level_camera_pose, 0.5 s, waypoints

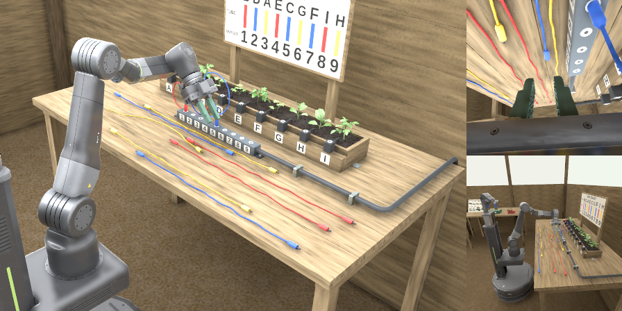R -41 761 1562, 47 75 -46, 74 -5 67, 24. Base. Camera 866, 2 50 87, 100 -4 0
R490690641547575454574495567024 B500500500

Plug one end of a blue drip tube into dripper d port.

R493700640551571451570500572024
